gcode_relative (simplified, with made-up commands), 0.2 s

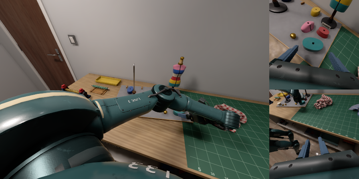R 356 -541 204, 39 66 -65, 86 -50 0, 29. L 587 52 65, 38 64 -67, 86 -50 0, 105. Base. Head 42 37. Camera 94 58 522, 60 53 -60, 66 -75 0

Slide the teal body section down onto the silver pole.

T2 G91 G1 X1.0 Y3.8 Z-2.6 A0.1 B0.0 C0.3 S105.0
